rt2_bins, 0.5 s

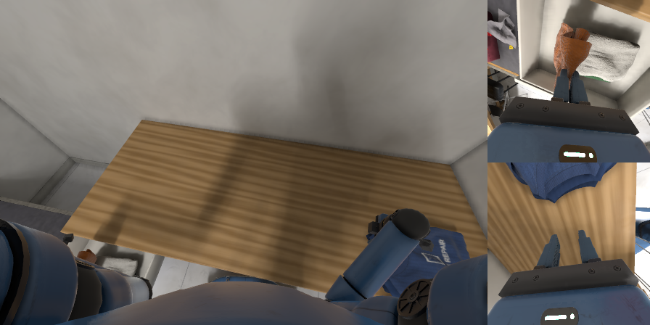R 320 -446 994, 13 -15 -98, -94 28 -17, 38. L 174 656 856, 0 26 -97, -2 -97 -26, 9. Base. Head 3 54. Camera 103 4 1712, 58 3 -81, 5 -100 0

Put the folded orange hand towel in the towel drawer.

0 128 128 128 128 128 128 153 127 100 100 134 127 128 242 128 128 128 128 128
